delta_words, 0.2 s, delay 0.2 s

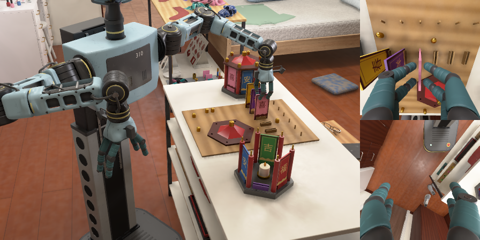R -166 665 903, 0 100 0, 68 0 74, 112, tips 19 -66 131, 19 66 131, -19 66 131, -19 -66 131. L 359 847 1621, 0 100 0, 22 0 -98, 13, tips 19 15 131, 19 -14 131, -19 -15 131, -19 14 131. Base. Camera 979, -1 51 86, 100 1 0

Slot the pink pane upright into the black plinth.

R right 0 tipaway 0 L down 2 away 1 close 9t500495500i500504500m500505500r500496500 B500500500
